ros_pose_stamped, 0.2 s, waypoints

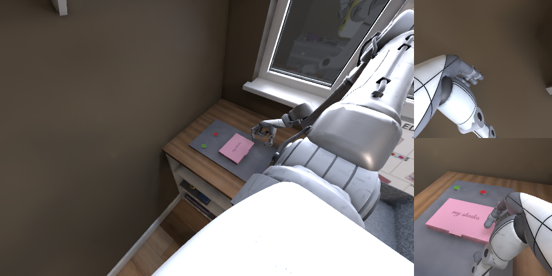R 281 -586 870, -5 52 -85, 99 10 0, 30, tips 14 19 124, 16 83 125, 7 47 80, -11 44 71. L 451 424 1299, 89 -39 -23, -35 -92 18, 104, tips 9 10 133, 25 -112 135, 6 -113 135, -11 -113 131. Base. Head -44 48. Camera 109 -56 1452, 48 -46 -75, -69 -72 0
right_pose: {position: {x: 0.2808, y: -0.5862, z: 0.8702}, orientation: {x: -0.645, y: -0.715, z: -0.182, w: 0.201}}
right_gripper: {position: 0.0301}
right_thumb: {thumb_x: 0.0144, thumb_y: 0.0189, thumb_z: 0.1235}
right_index: {index_x: 0.0164, index_y: 0.0834, index_z: 0.1250}
right_middle: {middle_x: 0.0070, middle_y: 0.0469, middle_z: 0.0799}
right_ring: {ring_x: -0.0110, ring_y: 0.0437, ring_z: 0.0708}
left_pose: {position: {x: 0.4507, y: 0.4240, z: 1.2989}, orientation: {x: 0.780, y: -0.087, z: 0.592, w: 0.183}}
left_gripper: {position: 0.1037}
left_thumb: {thumb_x: 0.0088, thumb_y: 0.0099, thumb_z: 0.1331}
left_index: {index_x: 0.0249, index_y: -0.1125, index_z: 0.1348}
left_middle: {middle_x: 0.0065, middle_y: -0.1125, middle_z: 0.1353}
left_ring: {ring_x: -0.0114, ring_y: -0.1133, ring_z: 0.1313}
base: {forward: 0.0000, left: 0.0000, turn_left: 0.000}
head: {pan: -0.766, tilt: 0.843}

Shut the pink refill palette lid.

right_pose: {position: {x: 0.2648, y: -0.5472, z: 0.8985}, orientation: {x: -0.639, y: -0.707, z: -0.202, w: 0.225}}
right_gripper: {position: 0.0402}
right_thumb: {thumb_x: 0.0130, thumb_y: 0.0118, thumb_z: 0.1284}
right_index: {index_x: 0.0169, index_y: 0.0883, index_z: 0.1294}
right_middle: {middle_x: 0.0062, middle_y: 0.0466, middle_z: 0.0796}
right_ring: {ring_x: -0.0110, ring_y: 0.0437, ring_z: 0.0703}
left_pose: {position: {x: 0.4505, y: 0.4244, z: 1.2989}, orientation: {x: 0.780, y: -0.087, z: 0.592, w: 0.184}}
base: {forward: 0.0002, left: 0.0000, turn_left: 0.000}
head: {pan: -0.765, tilt: 0.843}
